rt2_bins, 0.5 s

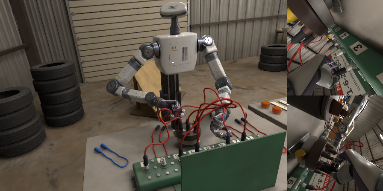R 534 -194 163, 97 -9 -22, 11 99 10, 12, tips 14 31 124, 23 58 126, 6 59 125, -10 43 56, -22 42 51. L 726 -29 130, 100 0 -7, 0 100 -2, 13, tips 15 -32 124, 24 -60 126, 7 -60 125, -10 -43 56, -22 -41 51. Base. Camera 1392 -538 674, -91 18 -37, 23 97 -9

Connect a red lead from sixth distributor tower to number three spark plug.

0 128 128 128 128 128 128 255 128 128 128 128 128 128 128 128 128 128 128 128 128 128 128 132 128 128 132 152 128 254 128 126 128 128 129 128 128 129 127 128 128 128 128 127 127 128 128 128
